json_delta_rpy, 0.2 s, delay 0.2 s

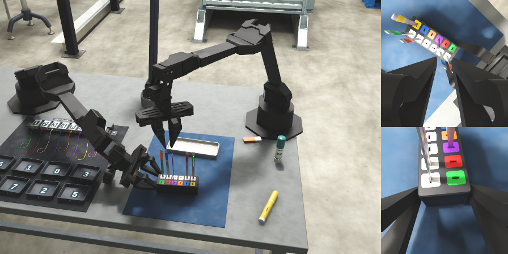R 453 127 22, 0 76 -65, 100 2 2, 46. L 449 159 167, 14 6 -99, 56 -82 3, 16. Camera 1221 347 801, -80 -13 -59, -16 99 0

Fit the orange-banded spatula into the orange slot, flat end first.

{"right": {"grip": 0.66}, "left": {"position": {"x": -1.0, "y": -7.7, "z": -0.3}, "rotation": {"roll": -0.7, "pitch": 1.2, "yaw": 18.1}}}
